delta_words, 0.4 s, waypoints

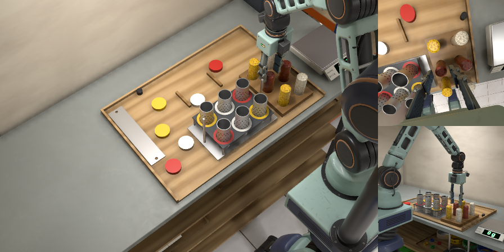R 209 1165 996, 1 100 0, 79 0 61, 50. Base. Camera 1286, -4 83 56, 100 5 0

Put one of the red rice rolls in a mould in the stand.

R right 0 close 17 B500500500
